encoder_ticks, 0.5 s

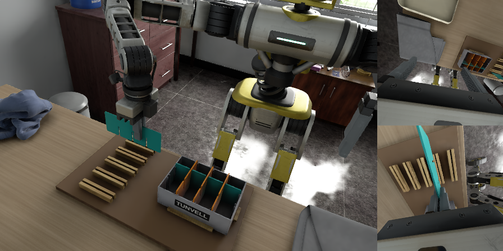R joints 103 65 -111 112 -88 80 -41, 402 -296 860, 0 0 -100, -100 6 0, 2. L joints 125 27 -112 70 -60 97 -141, 509 176 1080, 0 0 -100, 0 -100 0, 110. Torso joints 338. Base. Camera 858 -4 1311, -75 -26 -61, -39 92 9
3225,2792,788,3325,1046,2956,1584,2,3474,2357,776,2848,1371,3150,443,110,338,0,0,2048

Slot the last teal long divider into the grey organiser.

3220,2590,844,3268,1099,2977,1720,0,3474,2357,777,2848,1371,3150,443,110,338,0,0,2048
